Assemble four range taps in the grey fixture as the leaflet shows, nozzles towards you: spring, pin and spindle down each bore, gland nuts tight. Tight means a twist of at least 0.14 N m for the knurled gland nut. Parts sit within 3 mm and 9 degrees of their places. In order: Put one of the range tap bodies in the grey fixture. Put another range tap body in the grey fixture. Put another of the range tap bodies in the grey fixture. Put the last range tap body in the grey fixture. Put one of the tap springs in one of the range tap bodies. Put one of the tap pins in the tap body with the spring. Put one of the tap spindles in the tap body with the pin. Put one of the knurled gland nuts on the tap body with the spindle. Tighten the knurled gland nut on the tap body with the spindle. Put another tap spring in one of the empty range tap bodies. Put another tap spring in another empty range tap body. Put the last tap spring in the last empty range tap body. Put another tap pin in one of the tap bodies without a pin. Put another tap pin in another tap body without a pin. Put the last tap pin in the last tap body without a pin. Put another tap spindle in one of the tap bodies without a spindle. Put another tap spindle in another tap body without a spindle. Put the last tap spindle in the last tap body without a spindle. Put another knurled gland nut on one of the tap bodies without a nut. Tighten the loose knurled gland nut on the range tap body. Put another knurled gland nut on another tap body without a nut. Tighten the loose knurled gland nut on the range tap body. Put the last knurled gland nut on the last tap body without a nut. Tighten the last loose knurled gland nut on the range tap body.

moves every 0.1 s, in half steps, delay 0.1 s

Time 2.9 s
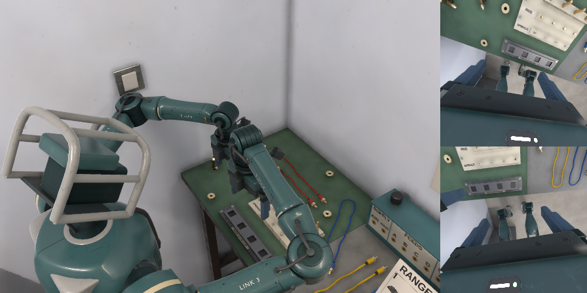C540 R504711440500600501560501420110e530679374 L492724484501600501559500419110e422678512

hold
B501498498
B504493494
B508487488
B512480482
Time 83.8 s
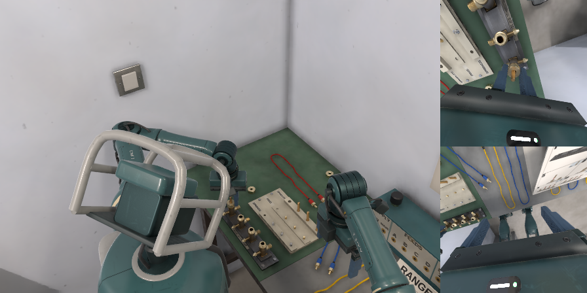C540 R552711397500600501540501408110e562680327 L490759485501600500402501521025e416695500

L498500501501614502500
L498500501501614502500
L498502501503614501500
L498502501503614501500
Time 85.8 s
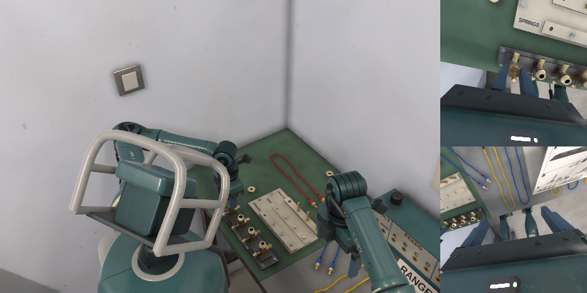C540 R552711397500600501540501408110e562680327 L490759485501600502538501408025e416696500

L500502500500568500500
hold
L500502500500504500500
hold
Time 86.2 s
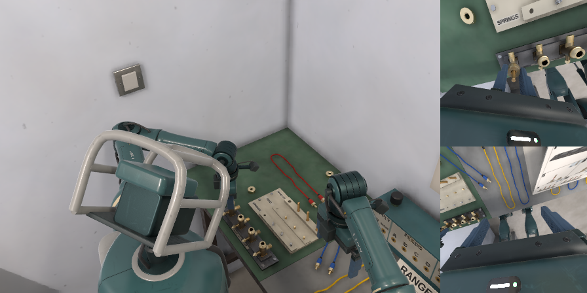C540 R552711397500600501540501408110e562680327 L490759485502600501499501400025e416695500

L500502500500492500514
L500500500500454500508
L502500499499412498500
L502500499499390498500
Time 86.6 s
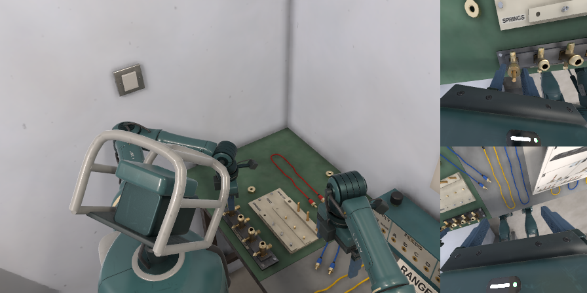C540 R552711397500600501540501408110e562680327 L490759485502600502520501402033e416695500

L500500500499388498500
L500500500499386498500
L500500500499386498500
L500500500497386499500
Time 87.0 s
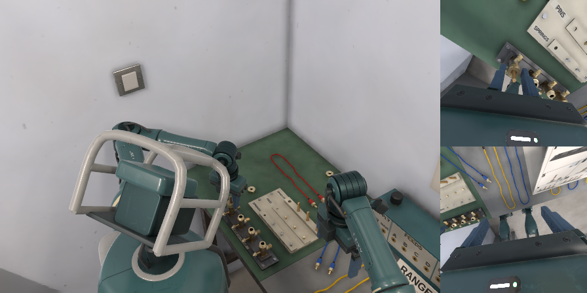C540 R552711397500600501540501408110e562680327 L490759485501600502585500448033e416695500

L500500500497388499500
L500500500499388498500
L500500500499386498500
L500500500499388498500
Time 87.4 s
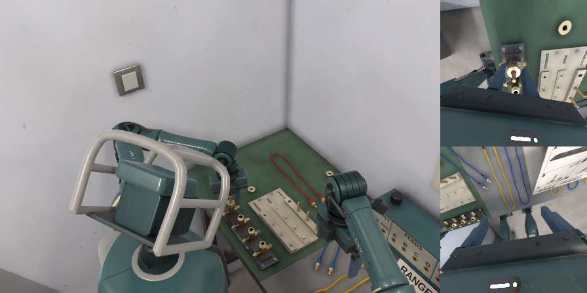C540 R552711397500600501540501408110e562680327 L490759485501600502596499527033e416696500

L500500500499388498500
L500500500499388498500
L500500500499386498500
L500500500497386499500
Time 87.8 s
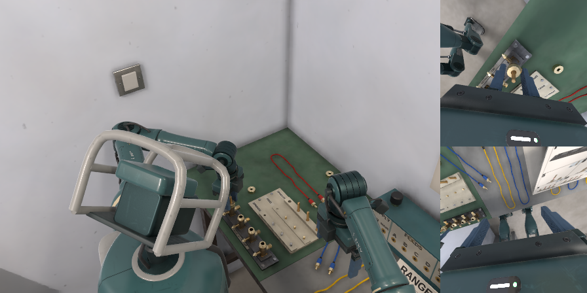C540 R552711397500600501540501408110e562680327 L490759485501600501546499589033e416695500

L500500500497386499500
L500500500499386498500
L500500500500388500500
L500500500500386500500
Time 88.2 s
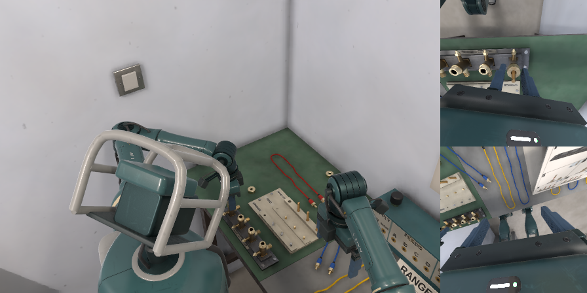C540 R552711397500600501540501408110e562680327 L490759485501600500467500594033e416695500

L500500500497386499500
L500500500499388498500
L500500500499388498500
L500500500499388498500
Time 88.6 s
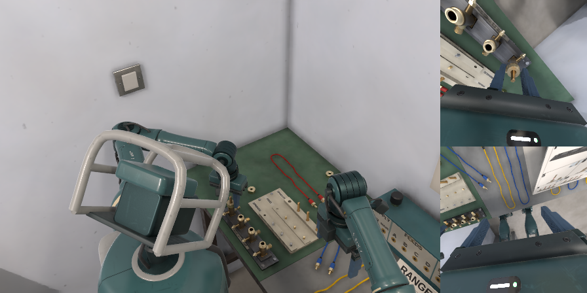C540 R552711397500600501540501408110e562680327 L490759485501600500408501540033e416695500

L500500500497386499500
L500500500497386499500
L500500500499386498500
L500500500500386500500
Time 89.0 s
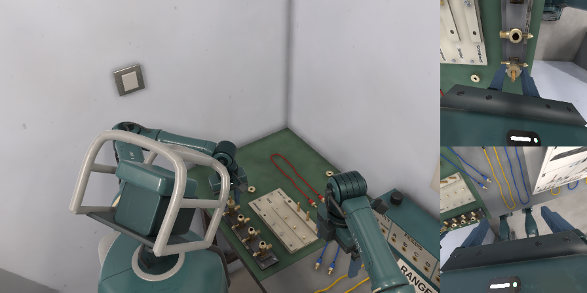C540 R552711397500600501540501408110e562680327 L490759485502600500408502460033e416695500

L500500500498394501500
L500500500497434499500
L500500500500474500500
hold
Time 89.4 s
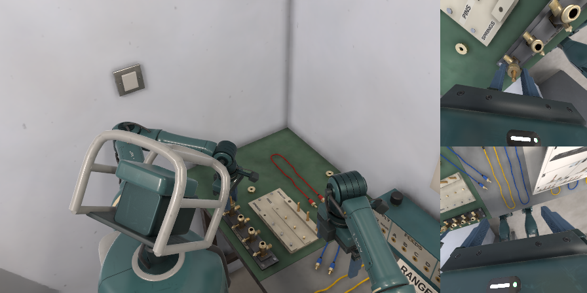C540 R552711397500600501540501408110e562680327 L490759485502600500447501415033e416696500

L502500499500500500500
L500500500500508500481
L500500500500546500500
L500502500500588500500
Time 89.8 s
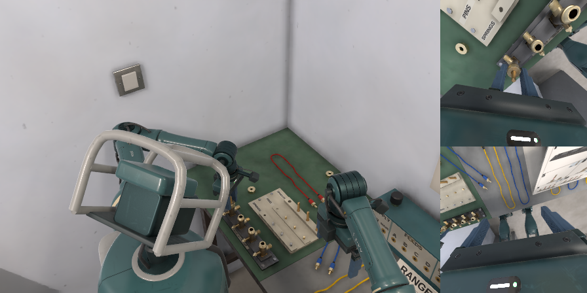C540 R552711397500600501540501408110e562680327 L490759485502600501443502418025e416696500

L500502500501608502500
L500502500503612501500
L500502500503614501500
L499502503501614502500
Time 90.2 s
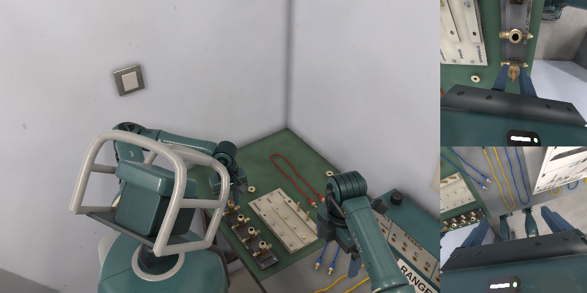C540 R552711397500600501540501408110e562680327 L490759485502600500402502480025e416696500

L499502503501614502500
L499502503503612501500
L501500502503614501500
L501500502503614501500
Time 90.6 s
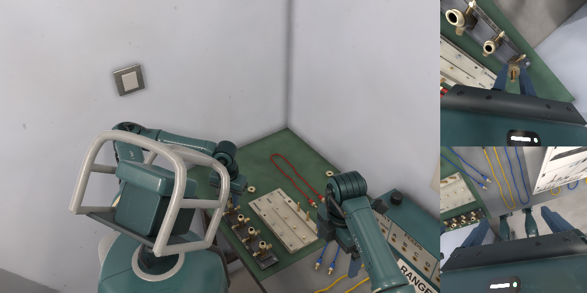C540 R552711397500600501540501408110e562680327 L490759485501600500419501558025e416696500

L501502502503612501500
L499502503503612501500
L501502502503614501500
L501502502503614501500
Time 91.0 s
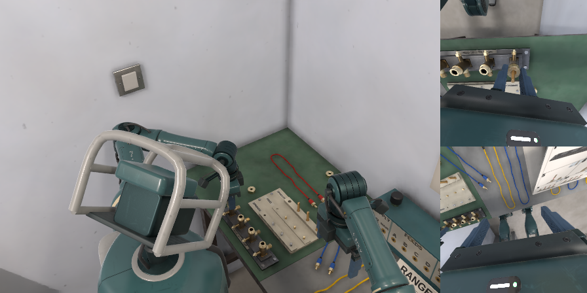C540 R552711397500600501540501408110e562680327 L490759484500600500487500599025e416696500

L501502502502612499500
L501502502502614499500
L501502502503614498500
L501502502504614500500
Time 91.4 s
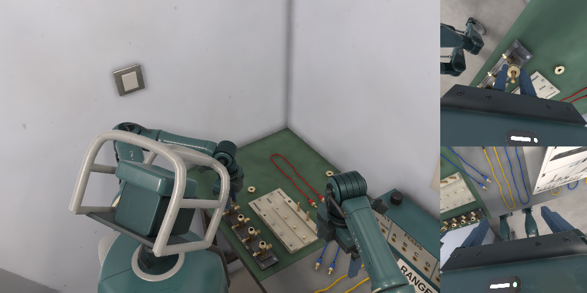C540 R552711397500600501540501408110e562680327 L490759484500600500564500577025e416696500

L501502502503614501500
L502502503502614499500
L501502502502614499500
L503502501502612499500
